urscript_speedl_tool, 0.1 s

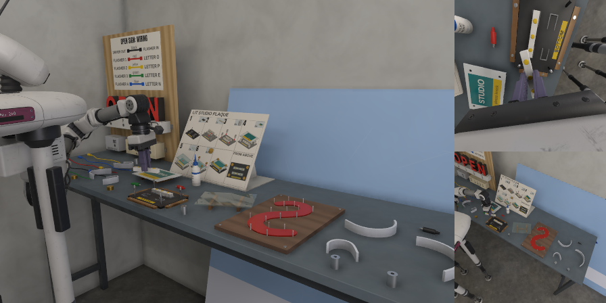R -295 308 1220, 7 100 -2, -31 0 -95, 13. Base. Camera 406, 0 21 98, 100 2 0

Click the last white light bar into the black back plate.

speedl(in_tool([0.144, 0.112, 0.052, -0.07, 0.02, 0.89]), a=5)
rq_move(255)
set_base([0.000, 0.000, 0.00])
